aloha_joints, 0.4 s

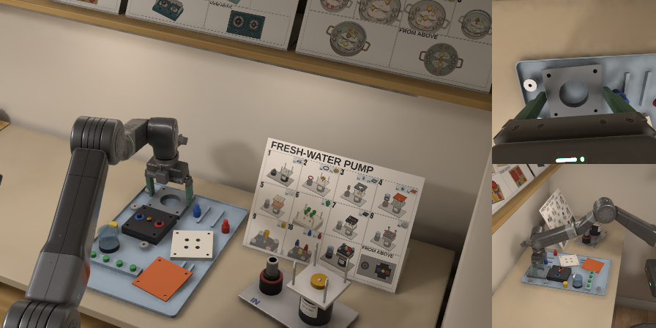R joints -6 71 38 -3 68 14, 791 -1 33, 5 -4 -100, -14 -99 3, 110. Torso joints 532. Base. Camera -711 -540 1219, 81 17 -56, 23 -97 4
[-0.101, 1.238, 0.669, -0.047, 1.188, 0.253, 1.00, 0.532, 0.000, 0.000, 0.000]

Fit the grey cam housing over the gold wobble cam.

[-0.087, 1.238, 0.669, -0.016, 1.184, 0.228, 1.00, 0.532, 0.000, 0.000, 0.000]
